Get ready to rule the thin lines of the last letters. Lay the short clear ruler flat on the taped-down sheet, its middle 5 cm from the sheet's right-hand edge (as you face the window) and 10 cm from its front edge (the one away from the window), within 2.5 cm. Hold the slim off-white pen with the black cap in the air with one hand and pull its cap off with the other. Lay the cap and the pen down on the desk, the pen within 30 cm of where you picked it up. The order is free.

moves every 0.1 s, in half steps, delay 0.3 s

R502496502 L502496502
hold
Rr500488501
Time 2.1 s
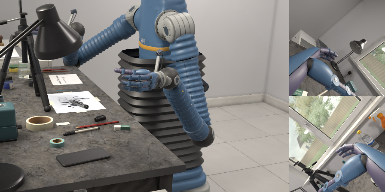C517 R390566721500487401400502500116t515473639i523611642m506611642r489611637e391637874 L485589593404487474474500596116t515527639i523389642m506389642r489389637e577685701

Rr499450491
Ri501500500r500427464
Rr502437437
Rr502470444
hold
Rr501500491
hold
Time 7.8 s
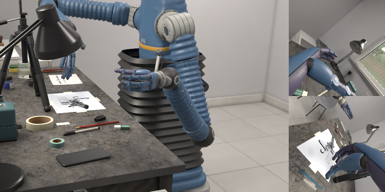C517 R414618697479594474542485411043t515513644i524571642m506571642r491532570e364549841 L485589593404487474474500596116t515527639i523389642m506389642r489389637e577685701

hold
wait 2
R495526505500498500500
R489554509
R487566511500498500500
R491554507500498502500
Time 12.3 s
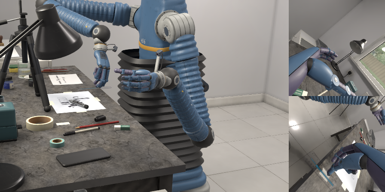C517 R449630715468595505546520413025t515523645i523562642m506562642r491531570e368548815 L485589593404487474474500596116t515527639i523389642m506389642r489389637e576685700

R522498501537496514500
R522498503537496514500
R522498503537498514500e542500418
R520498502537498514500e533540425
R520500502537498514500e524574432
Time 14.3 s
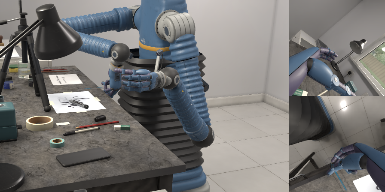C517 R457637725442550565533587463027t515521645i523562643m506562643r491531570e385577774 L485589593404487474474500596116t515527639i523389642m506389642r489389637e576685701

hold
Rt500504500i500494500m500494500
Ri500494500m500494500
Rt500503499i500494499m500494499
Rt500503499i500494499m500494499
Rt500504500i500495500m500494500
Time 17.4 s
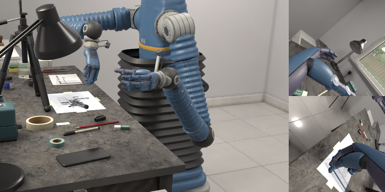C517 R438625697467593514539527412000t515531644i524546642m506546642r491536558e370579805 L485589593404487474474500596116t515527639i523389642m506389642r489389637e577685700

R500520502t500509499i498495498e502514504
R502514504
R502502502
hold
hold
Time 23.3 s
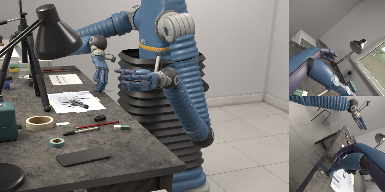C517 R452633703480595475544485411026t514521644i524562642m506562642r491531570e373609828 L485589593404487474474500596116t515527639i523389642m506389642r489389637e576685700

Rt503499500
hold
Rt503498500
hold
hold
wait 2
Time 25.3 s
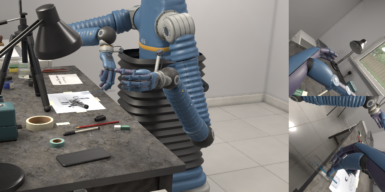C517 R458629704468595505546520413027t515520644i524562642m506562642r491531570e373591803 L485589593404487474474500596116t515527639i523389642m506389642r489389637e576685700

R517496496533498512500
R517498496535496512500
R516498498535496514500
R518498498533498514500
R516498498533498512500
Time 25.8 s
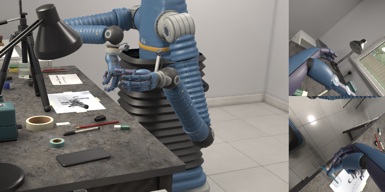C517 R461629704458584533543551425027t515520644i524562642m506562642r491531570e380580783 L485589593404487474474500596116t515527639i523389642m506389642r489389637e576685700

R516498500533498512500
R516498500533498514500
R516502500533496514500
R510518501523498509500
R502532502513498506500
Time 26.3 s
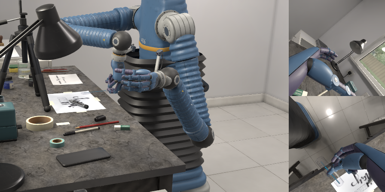C517 R465628705448565555538576447027t515520644i524562642m506562642r491531570e390574766 L485589593404487474474500596116t515527639i523389642m506389642r489389637e576685700

R497538508
R494536513
R491522523
R489506529
R489498529e484496518 L500496502
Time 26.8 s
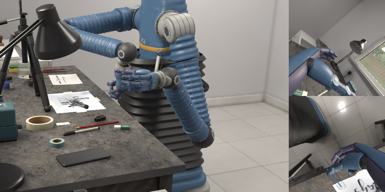C517 R466633705442550565533587463027t515520644i524562642m506562642r491531570e396575758 L485589593404487474474500596116t515527639i523389642m506389642r489389637e576685700

R491498525
R494496515
hold
hold
hold
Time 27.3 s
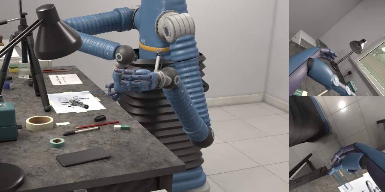C517 R463637711442550565533587462027t515520644i524562642m506562642r491531570e392576763 L485589593404487474474500596116t515527639i523389642m506389642r489389637e576685700

Rt500503500i500498500m500497500
Rt500505500i500496500m500495500
hold
Rt500505500i500496501m500495500
Rt500504499i500496500m500495500
Rt500504499i500495500m500495500
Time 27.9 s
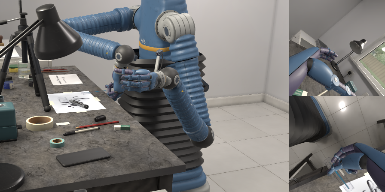C517 R463636712442550565533587463022t515523645i524561642m506559642r491531570e392576764 L485589593404487474474500596116t515527639i523389642m506389642r489389637e576685700

Rt500504500i500494500m500495500
Rt500505499m500495500
Rt500505500i500495500m500495500
Ri500494500m500495500
Rt500499500m500500499
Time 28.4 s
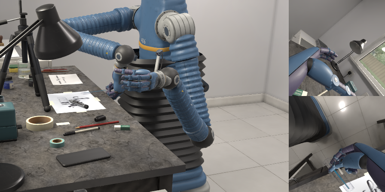C517 R463636712443550565533587463006t515530644i524553642m506551642r491531570e392576764 L485589593404487474474500596116t515527639i523389642m506389642r489389637e576685700

Rt500504500i500499499m500499499
Rt500509499i499499498m500497498r500501498
Rt501514499i499498498m500495498r500500496
R502492502498502500500i499496498r500500496
R500482502494502497500i499495498m500494497r500501496
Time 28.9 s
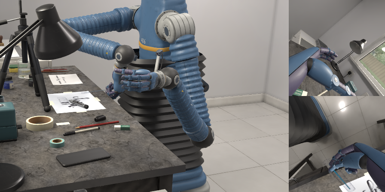C517 R463636712442550565533587463002t515532644i524548643m506549642r491531570e392576764 L485589593404487474474500596116t515527639i523389642m506389642r489389637e576685700

R498468502491502495500r500501496
R496456502487504494500
R490456499479506491500m499494497r500501497
R479466491473506489500r500501497
R469474486469508486500
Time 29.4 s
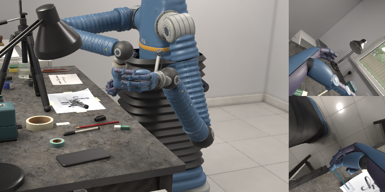C517 R463632712445554563534584458000t515535644i524549642m507548642r491532564e391575765 L485589593404487474474500596116t515527639i523389642m506389642r489389637e576685700

R466478484469508486500r500501497
R466478484469508486500
R468480484469508486500
R464484482467508486500r500502499
R456490477467508486500
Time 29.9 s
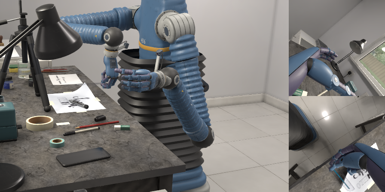C517 R457626708455574550539566436000t515535644i524549642m506548642r491534559e382574778 L485589593404487474474500596116t515527639i523389642m506389642r489389637e576685700

R449496472465508486500
R443502469465508486500
R440508467467508486500e482544570
R440510467469508486500
R451512472473506489500
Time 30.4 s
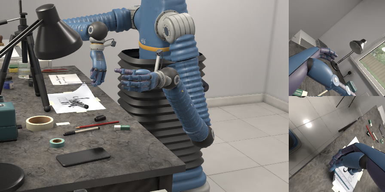C517 R446625700469591528540539417000t515535644i524549642m506548642r491536558e375581795 L485589593404487474474500596116t515527639i523389642m506389642r489389637e576685700

R468518484481504494500
R485518492
R494516497496502500500
R500512500498500500500
hold
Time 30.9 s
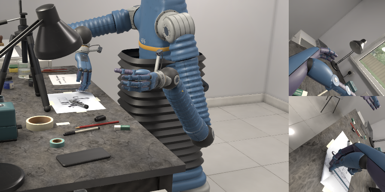C517 R434629692479597508538516409000t515535644i524549642m506548642r491536558e372593810 L485589593404487474474500596116t515527639i523389642m506389642r489389637e577685701

hold
R502496502
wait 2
R502496500t502510499
R502496498t501504500i499498499m500498499
R502496498t500499500i500501500m500501500
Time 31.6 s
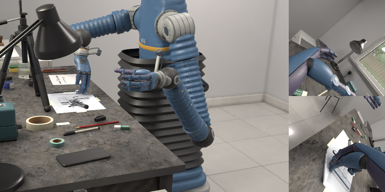C517 R434632691479598507538515409000t515535644i524549642m506548642r491536558e372595812 L485589593404487474474500596116t515527639i523389642m506389642r489389637e576685701

R504496496
R504496496i500501500m500501500
R504496496t500499500i500501500
R502494496t500498500i500503500m500502499
R502494496t500494501i500506500m500506499r500499502
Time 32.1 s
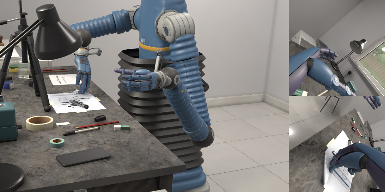C517 R434632690479598507538515409002t515533644i524550642m506550643r491536558e372595811 L485589593404487474474500596116t515527639i523389642m506389642r489389637e576685701

R502496496t500489501i500508500m500511499r500498506
R504496496t500486501i500510500m500511500r500496508
R504496496t500490500i500509500m500509500r500497508
R504492496r500498506
R502474496t500499499r500499504
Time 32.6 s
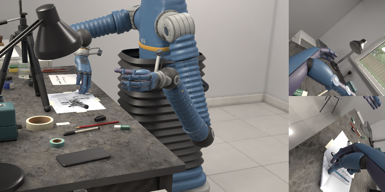C517 R435632688479598507538515409018t515525645i524557642m506559642r491534562e373595809 L485589593404487474474500596116t515527639i523389642m506389642r489389637e576685701

R502454496
R502444498
R504448500t500499500r500500501
R502464500
hold
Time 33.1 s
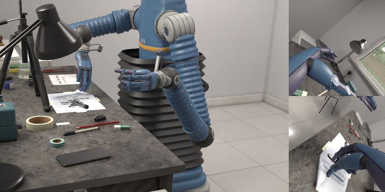C517 R435625687479598507538515409031t515519644i524565642m506565642r491531570e373592807 L485589593404487474474500596116t515527639i523389642m506389642r489389637e576685701

hold
hold
R497498506500510498500t500498500i500502500m500502500
R495498511500522498500t500495500i500506500m500505500
R492500515498530496500t500491499i500509500m500508500e497504510
R490500517499534494500t500489499i500510500m500510500
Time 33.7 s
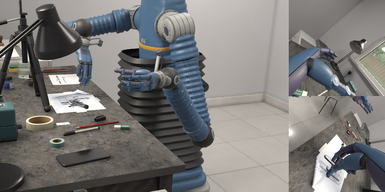C517 R436620687479598507538515409032t515518644i524565642m506565642r491531570e372589805 L485589593404487474474500596116t515527639i523389642m506389642r489389637e576685701

R490502517499536494500t500488499i500511500m500511500
R490500517498538496500t500488498i500510500m500511500
R492500517498538496500i500507500
R490500517498538496500t500496499
R490500519499538494500
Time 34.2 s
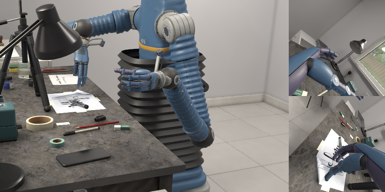C517 R434621690485598511516513402052t515508644i524575642m506575642r491531570e372590808 L485589593404487474474500596116t515527639i523389642m506389642r489389637e576685700

R488500519499538494500
R490502519498536496500
R492502517498536496500
R492500517498536496500e501508506
R490500519499538494500e501506506
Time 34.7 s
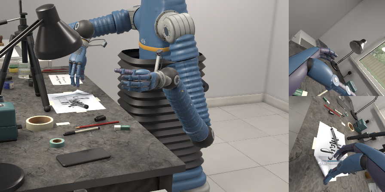C517 R431622694495599513479512403070t515499643i524584642m506584642r491531570e372594811 L485589593404487474474500596116t515527639i523389642m506389642r489389637e576685700

R488500519498538496500
R490504519500536496500
R492506517500530496500
R494512513500524496500
R497522508
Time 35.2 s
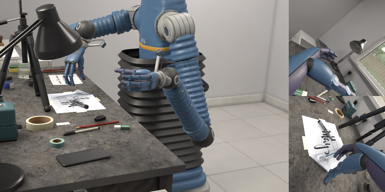C517 R429623699505599512448512416070t515499643i524584642m506584642r491531570e372596813 L485589593404487474474500596116t515527639i523389642m506389642r489389637e576685700

R500528504500504500500
R502528502
R502522502
R500512502
hold
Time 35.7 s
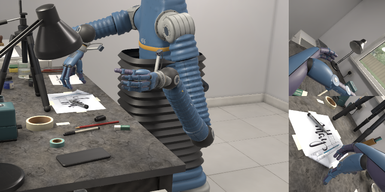C517 R428627701509599511434514426070t515499643i524584642m506584642r491531570e373601815 L485589593404487474474500596116t515527639i523389642m506389642r489389637e576685700

hold
R502496502
hold
R505498507
R511500511
R514500516
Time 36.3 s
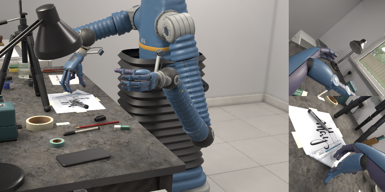C517 R428632701509599511434514426070t515499643i524584642m506584642r491531570e373603815 L485589593404487474474500596116t515527639i523389642m506389642r489389637e576685700

R514498520
R516496520
R518496520e498500504
R518498520e498500504
R516498520
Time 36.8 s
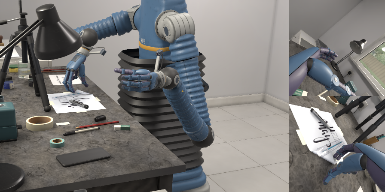C517 R430632704509599510434514426070t515499643i524584642m506584642r491531570e374604816 L485589593404487474474500596116t515527639i523389642m506389642r489389637e576685700

R514496518
R512496514
R509496509
hold
hold
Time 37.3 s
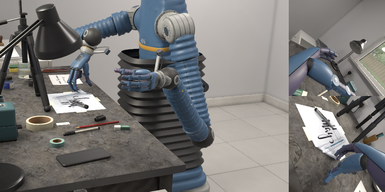C517 R434632708509599510434514426070t515499643i524584642m506584642r491531570e373605818 L485589593404487474474500596116t515527639i523389642m506389642r489389637e576685700

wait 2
R505498507m500499500
R511498511
R514498516
R514496516
R516496516
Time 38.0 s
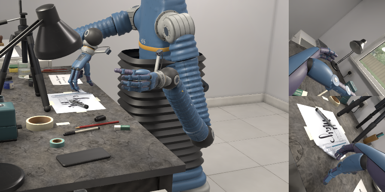C517 R435632709509599511434514426070t515499643i524584642m506584642r491531570e373605818 L485589593404487474474500596116t515527639i523389642m506389642r489389637e576685700

R516496516
R516498516i499496500
R516498516
R516498516
R514496514i500493499
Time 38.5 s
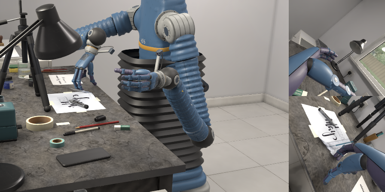C517 R439632713509599510434514426070t515499643i524585642m506584642r491531570e374606818 L485589593404487474474500596116t515527639i523389642m506389642r489389637e576685700

R509496509i500489499
Ri500486499
Ri500484499
Ri500483499
Ri500482499
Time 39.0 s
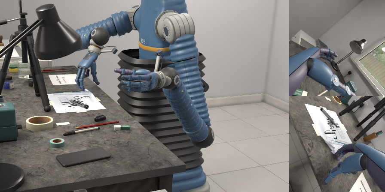C517 R442632715509599510434513426074t515499643i523593642m506584642r491531570e374607818 L484589593404487474474500596116t515527639i523389642m506389642r489389637e576685700

Ri499480498
Ri499480498
R502498502i499479497
R498498498i499478497
R496496496i499478497
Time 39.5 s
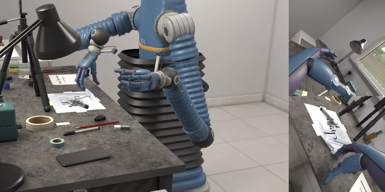C517 R442632715509599510434513426073t515499643i524590642m506584642r491531570e374607818 L484589593404487474474500596116t515527639i523389642m506389642r489389637e576685700

R495496495i498479497e498494500
R493496495i499495500e498492502
R491494493i500512502
R491492493i501515503
R493488495i501512501
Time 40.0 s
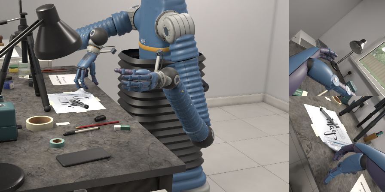C517 R441632714509599510434514426062t515499643i523568639m506584642r491531570e374606818 L485589593404487474474500596116t515527639i523389642m506389642r489389637e576685700

R492482497
R494476499i500502500
R498470504e492476497
R499464508e484450500
R497462508e482438502
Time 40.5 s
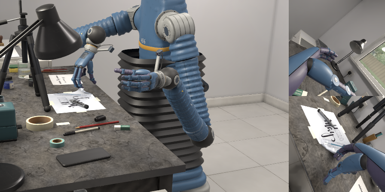C517 R438630712509599511434514426069t515499643i524583642m506584642r491531570e373604818 L485589593404487474474500596116t515527639i523389642m506389642r489389637e576685700

R499468506e488458501
hold
hold
R500496502
hold
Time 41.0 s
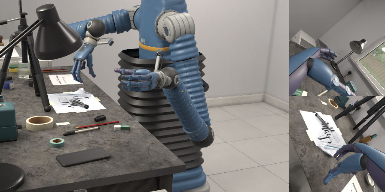C517 R437622713509599511434514426070t515499643i524584642m506584642r491531570e370593818 L485589593404487474474500596116t515527639i523389642m506389642r489389637e576685700

R500498496
R500502482
R500506468
R501506460
R501508458
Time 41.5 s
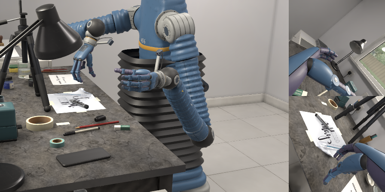C517 R437622712509599511434514426070t515499643i524584642m506584642r491531570e370593817 L485589593404487474474500596116t515527639i523389642m506389642r489389637e576685700

R500510464
R499514474
R498520486
R498524496e502512502
R502524502e502510504
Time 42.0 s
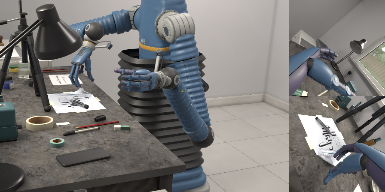C517 R437625702509599511434514426070t515499643i524584642m506584642r491531570e372595810 L485589593404487474474500596116t515527639i523389642m506389642r489389637e576685700

R504518504
R509508509
R512500516
R514498518
R512496518
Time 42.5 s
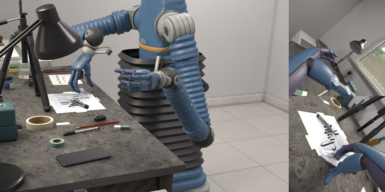C517 R437631701509599511434514426070t515499643i524584642m506584642r491531570e373597810 L485589593404487474474500596116t515527639i523389642m506389642r489389637e576685700

R514496518
R514496518
R514496518
R512494516
R512494516
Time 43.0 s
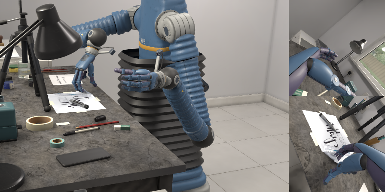C517 R440632705509599510434514426070t515499643i524584642m506584642r491531570e373598811 L485589593404487474474500596116t515527639i523389642m506389642r489389637e576685700

R511496513
hold
hold
hold
R504498504
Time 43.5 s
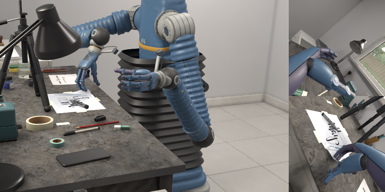C517 R443631708509599511434514426070t515499643i524584642m506584642r491531570e373599811 L485589593404487474474500596116t515527639i523389642m506389642r489389637e576685700

R505500505
R505500507
R505502507
R503502506
R504502504
R502502502
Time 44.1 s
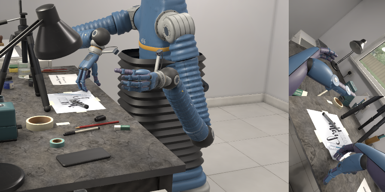C517 R444632708509599511434514426070t515499643i524584642m506584642r491531570e373600811 L485589593404487474474500596116t515527639i523389642m506389642r489389637e576685700

R502502502
Rm500501500
hold
hold
hold
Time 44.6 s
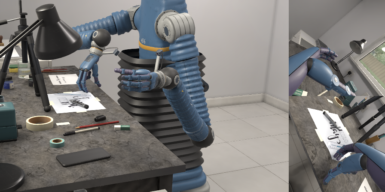C517 R444633709509599511434514426070t515499643i524584642m506583642r491531570e374601812 L485589593404487474474500596116t515527639i523389642m506389642r489389637e576685700

hold
R502492502
R502484502m500501501e496484496
R504472504e489456495
R503462506e485434494
R503456506m500499500e487440492
R504458504e489446493
R504474502e495464493
